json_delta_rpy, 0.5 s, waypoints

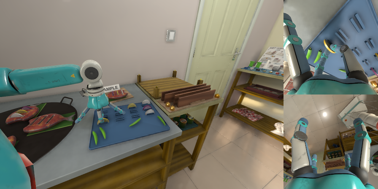R 301 -379 423, 0 0 -100, 0 100 0, 126, tips 0 -73 123, 72 0 123, 0 72 123, -72 0 123. L 311 425 28, 0 0 -100, 54 84 0, 3, tips 0 7 124, 96 0 109, 0 -9 124, -96 0 109. Base. Head 40 27. Camera 146 59 334, 68 57 -45, 64 -77 0

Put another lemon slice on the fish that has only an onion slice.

{"right": {"position": {"x": 0.2, "y": 0.0, "z": -0.1}, "index": {"index_x": -0.1, "index_y": 0.0, "index_z": 0.0}}, "left": {"position": {"x": -4.1, "y": 1.3, "z": 23.3}, "grip": 0.00, "thumb": {"thumb_x": 0.0, "thumb_y": -8.7, "thumb_z": -5.3}, "index": {"index_x": -7.1, "index_y": 0.0, "index_z": 5.1}, "middle": {"middle_x": 0.0, "middle_y": 14.6, "middle_z": -9.0}, "ring": {"ring_x": 4.9, "ring_y": 0.0, "ring_z": 3.9}}}
